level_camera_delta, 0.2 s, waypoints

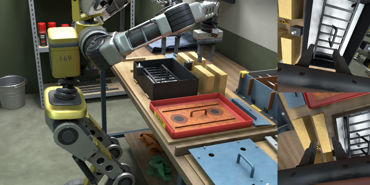R 286 437 1272, 0 100 0, -95 0 -30, 40. L 145 431 1341, 0 100 0, -95 0 -30, 47. Base. Camera 601, 1 43 91, 100 -2 0

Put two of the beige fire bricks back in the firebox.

R500500501 L564500578501499499500 B500500501
